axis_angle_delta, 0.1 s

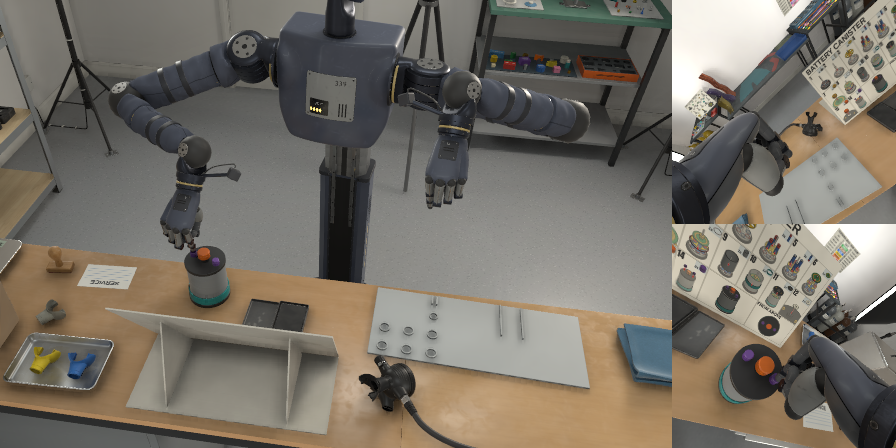R 482 -228 145, -1 0 -100, 100 -1 -1, 0, tips 21 44 81, 18 48 124, 6 44 74, -10 40 66, -22 39 60. L 441 299 373, 0 0 -100, -100 0 0, 0, tips 21 -44 80, 17 -48 124, 6 -43 74, -10 -40 66, -22 -38 60. Base. Camera 1375 335 1112, -73 -18 -66, -26 96 3

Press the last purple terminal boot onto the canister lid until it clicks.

right position: 0.0 0.0 -0.4; rotation: -0.31 0.94 -0.10 0.1; thumb: 0.0 0.0 0.0; index: 0.0 0.1 0.1; middle: 0.0 0.0 0.0; ring: 0.0 0.0 0.1; little: 0.0 0.0 0.0
left position: 0.0 0.0 0.0; thumb: 0.0 0.0 0.0; index: 0.0 0.0 0.0; middle: 0.0 0.0 0.0; ring: 0.0 0.0 0.0; little: 0.0 0.0 0.0
base: 0.0 0.0 0.0
